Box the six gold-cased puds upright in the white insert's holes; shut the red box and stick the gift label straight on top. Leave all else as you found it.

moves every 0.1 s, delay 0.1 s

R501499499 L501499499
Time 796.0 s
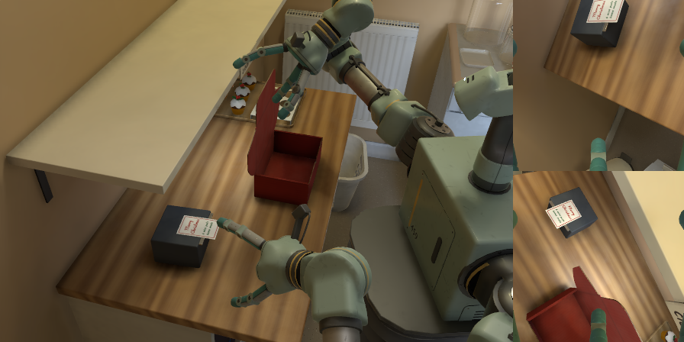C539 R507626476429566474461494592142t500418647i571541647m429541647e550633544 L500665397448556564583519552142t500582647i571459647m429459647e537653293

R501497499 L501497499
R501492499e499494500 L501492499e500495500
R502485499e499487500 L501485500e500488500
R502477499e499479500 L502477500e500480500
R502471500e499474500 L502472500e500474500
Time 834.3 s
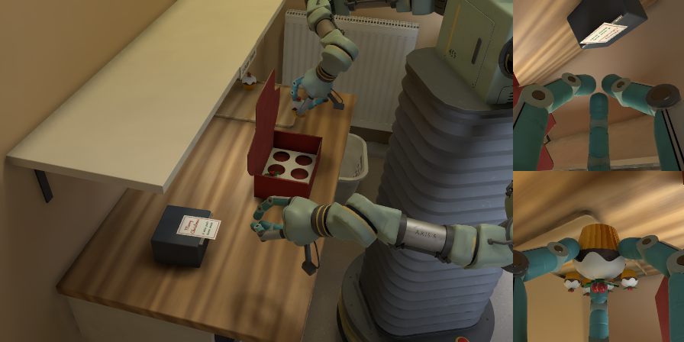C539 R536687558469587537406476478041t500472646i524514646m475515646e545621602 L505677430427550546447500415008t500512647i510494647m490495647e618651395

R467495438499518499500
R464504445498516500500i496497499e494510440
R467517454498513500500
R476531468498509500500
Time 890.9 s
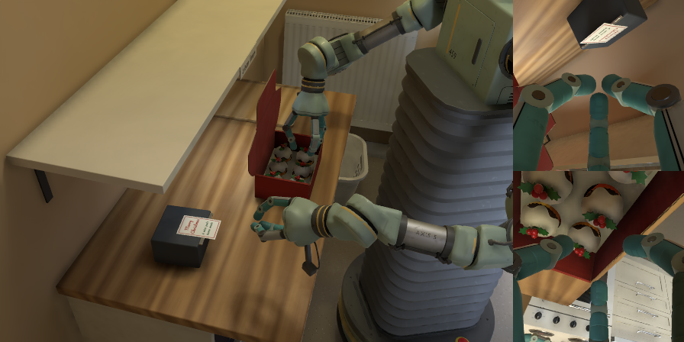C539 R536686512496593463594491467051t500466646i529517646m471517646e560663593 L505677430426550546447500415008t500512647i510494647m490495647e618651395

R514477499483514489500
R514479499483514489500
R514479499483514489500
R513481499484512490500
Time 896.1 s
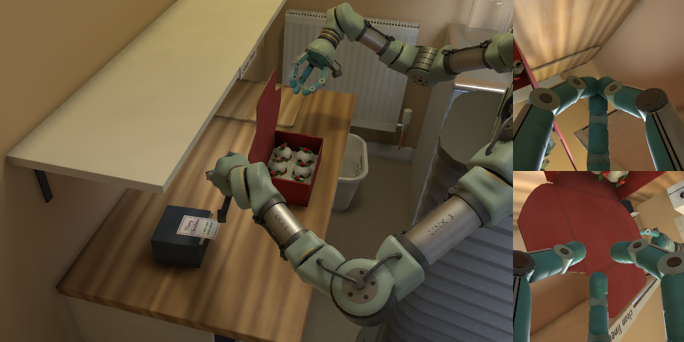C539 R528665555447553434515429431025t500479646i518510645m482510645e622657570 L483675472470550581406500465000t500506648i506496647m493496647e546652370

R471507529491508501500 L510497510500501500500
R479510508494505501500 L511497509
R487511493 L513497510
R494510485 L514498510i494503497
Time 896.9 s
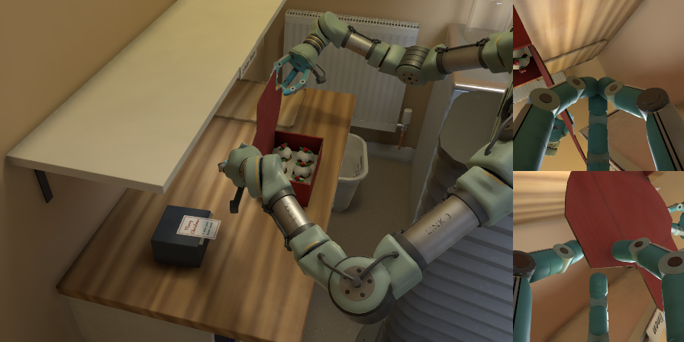C539 R519671557442547433511423437029t500477647i520511646m480511646e616657565 L490674478471550581406500466000t500506647i506495647m493496647e546654371

hold
hold
Li495503497
Lm505503497
hold
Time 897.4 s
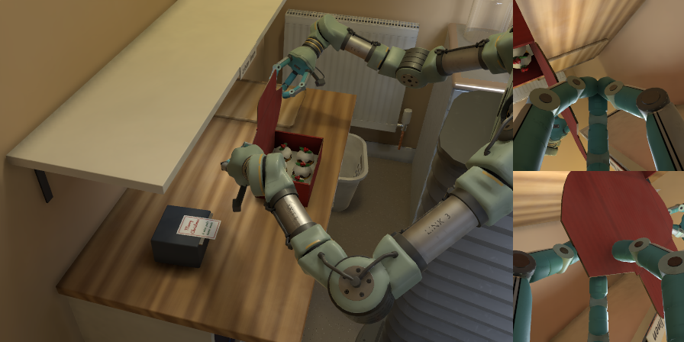C539 R518672555442547433511423437030t500477647i520511646m480511646e615658565 L491675479471550581406500466000t500507647i506495647m493496647e546654372

hold
Lt500496497
R502498501
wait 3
R502499500
Lm505502497
hold
Rt500505500i496498500m504498500
hold
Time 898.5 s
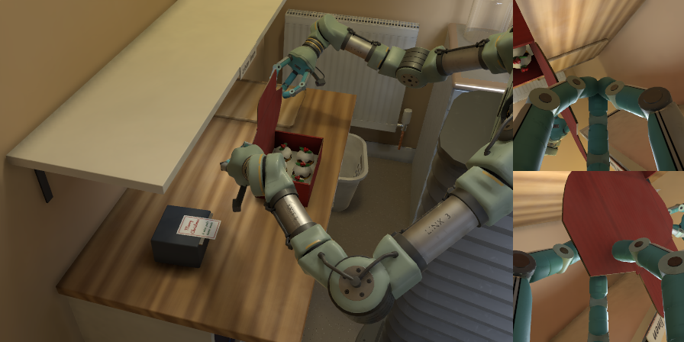C539 R518672556442547433511423437029t500477647i520511646m480511646e615658565 L491674479471550581406500466000t500507647i506496647m493496647e546654372

Rt500505500i496498500m504498500
Rt500505500i496498500m504498500
Rt500505500i496498500m504498500
Rt500505500i496497500m504498500
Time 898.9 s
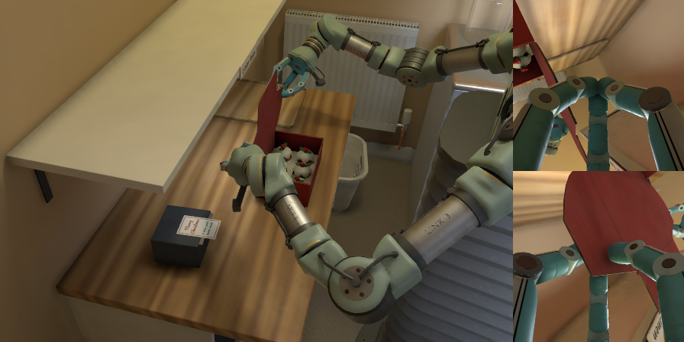C539 R518672556442547433511423437018t500484647i515509647m485509646e616658565 L491674479471550581406500466000t500507647i506496647m493496647e546654372

Rt500506500i496497500m504498500
Rt500506500i500499500m504497500
Rt500506499m504497500
Rt500507499i501500499m504497500 Lt500496498i495502497
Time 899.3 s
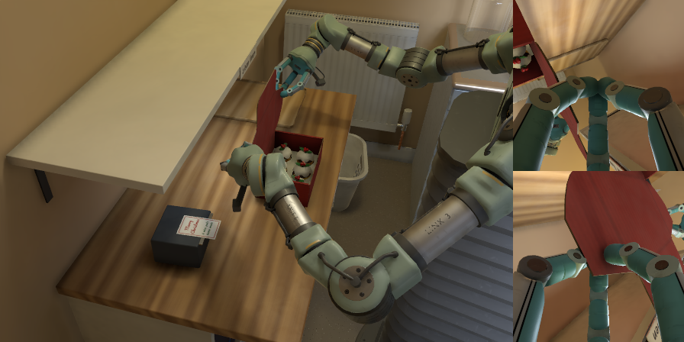C539 R518672556442547433511423437009t500490647i513507647m489506647e616658565 L491674479471550581406500466000t500507647i506496647m493496647e546654372

Rm504498500
Rm505498500
Rt500502499i498499499m502499499
Rt500504497i494497497m505496496
R503498499500502500500t500504498i495497498m504497497 L505498501
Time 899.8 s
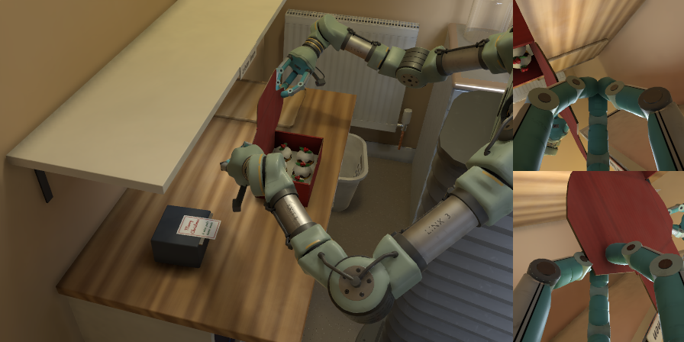C539 R518672556442547433511423437005t500494647i514508647m493505647e616658565 L491675479471550581406500466000t500507647i506495647m493496647e546654372

R505498498500505500500i495497498 L513498504
R509498497500509500500t500504498 L520498505
R513499495500514500500 L525498504
R516499492500518500500i497498499 L526498502
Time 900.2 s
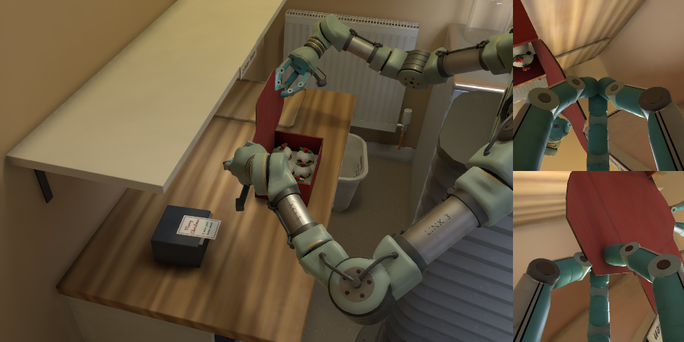C539 R519672555438547437507424436003t500494647i512507646m493505647e621662565 L494674480471550581406500466000t500507647i506496647m493496647e547655371

R517499489500521500500e533533491 L527499503
R516498486500522500500t500505498i496498498m505496497e531532487 L526499505500501502500
R515498484500523500500t500504498i497498499m504497498 L524499507498503505500
R513498483500523501500i496498498m504496497 L521499508497505507500
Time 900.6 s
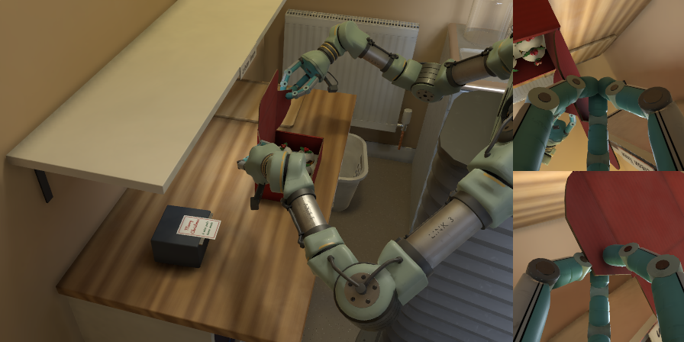C539 R524672553426548453492424436002t500494647i511506646m494505647e632673562 L502674481471550581406499467000t500507647i506496647m493496647e549657370

R511498481499523501500t500505498m505496497 L519498510497506509500
R509498480499523501500m504496497 L519499511497506509500
R507497479499523501500m505496497 L518499512497506510500
R505497480500522501500t500506497i495498498e497523462 L517499512497506510500
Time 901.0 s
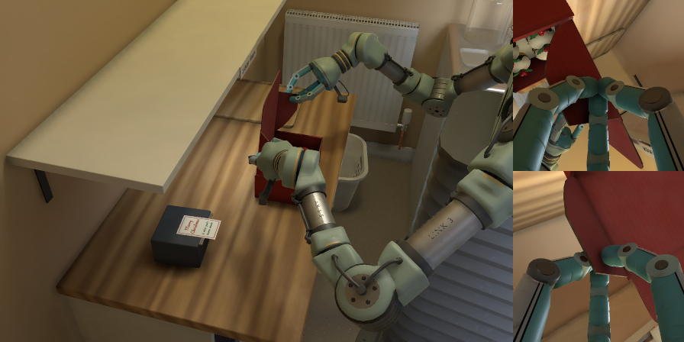C539 R527672548416547474476424440001t500494647i511506646m494505646e637681555 L508674484471550581404489473000t500507647i506496647m493496647e549658371

R503497481500521500500m506495496 L515498513497506510500
R501498483500519500500 L512498512497507510500
R500498485500517500500t500506497 L509498512496510510500
R502500487500514501500 L508500509496512509500
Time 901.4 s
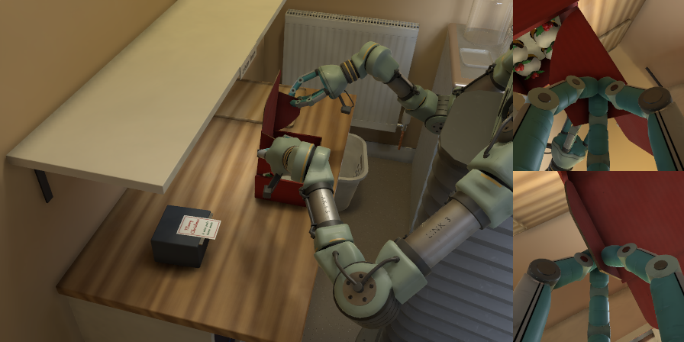C539 R528672543412547494463423447001t500494647i510506646m493504646e635687542 L512674488471550582405477480000t500507647i506495647m493496647e548660374

R506503489500509502500i495497497 L508501506495514509500
R512507492500505503500m507496496 L509504502494515509500
R517510493500502504500 L511506499493515509500
R520512494501501505500 L512508497493515509500
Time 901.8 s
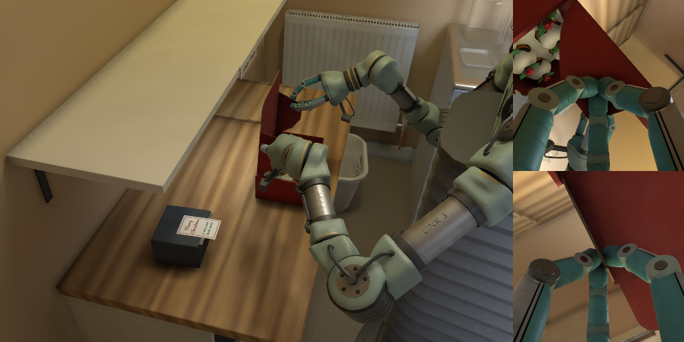C539 R529673539411545503460422452001t500494647i510506646m493504646e638691535 L515676490479552583406467497000t500507647i506495647m494496647e545656374

R521515494501500506500m506496496 L513511496493515509500
R520517495501500506500m507496496 L512511497493515509500
R519519495500499506500 L511512497494515509500e496495502
R518519497500498506500 L509511498494515509500t500495497i493504496m506504496e496497504
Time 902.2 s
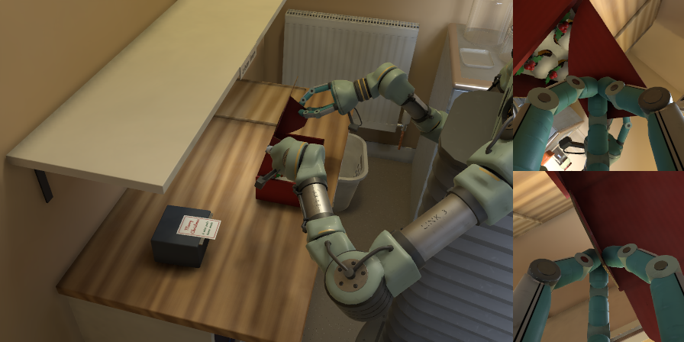C539 R536678538408539504464420451001t500495647i510506646m493504646e649695532 L519679489487557581410458515000t500507647i506495647m494495647e544653373

R516519499500497506500 L508511498494516509500t500496498i495503497m505503497e496498505
R514518501500496505500 L504508493495513507500t500496498i494504497e497495500
R511515501500496504500 L498504483497509505500t500495498m506504497
R509513502500496503500m507495496 L484501478498504501500t500494498i493505496m507505496
